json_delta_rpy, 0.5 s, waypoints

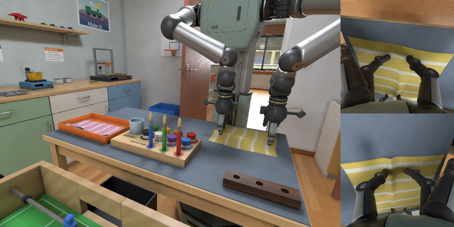R 319 108 23, -14 -2 -99, -98 -16 14, 33, tips 0 -28 146, 23 102 129, 0 23 147, -23 103 129. L 292 300 23, -13 -2 -99, 98 17 -13, 35, tips 0 30 146, 23 -101 130, 0 -23 147, -23 -99 132. Base. Camera 1081 367 318, -77 -56 -29, -60 80 2

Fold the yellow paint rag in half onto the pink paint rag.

{"right": {"position": {"x": -7.8, "y": -1.5, "z": -2.8}, "rotation": {"roll": -0.2, "pitch": 0.8, "yaw": 0.1}, "grip": 0.11, "thumb": {"thumb_x": 0.0, "thumb_y": 7.9, "thumb_z": -1.2}, "index": {"index_x": 0.0, "index_y": 0.6, "index_z": -0.2}, "middle": {"middle_x": 0.0, "middle_y": 0.0, "middle_z": -0.2}, "ring": {"ring_x": 0.0, "ring_y": -0.1, "ring_z": 0.1}}, "left": {"position": {"x": -11.1, "y": -1.2, "z": -3.3}, "rotation": {"roll": -0.1, "pitch": 1.1, "yaw": -0.1}, "grip": 0.11, "thumb": {"thumb_x": 0.0, "thumb_y": -9.7, "thumb_z": -1.2}, "index": {"index_x": 0.0, "index_y": -1.0, "index_z": -0.7}, "middle": {"middle_x": 0.0, "middle_y": -0.4, "middle_z": 0.1}, "ring": {"ring_x": 0.0, "ring_y": -3.5, "ring_z": -3.2}}, "base": {"forward": -0.2, "left": 0.0, "turn_left": 0.0}}
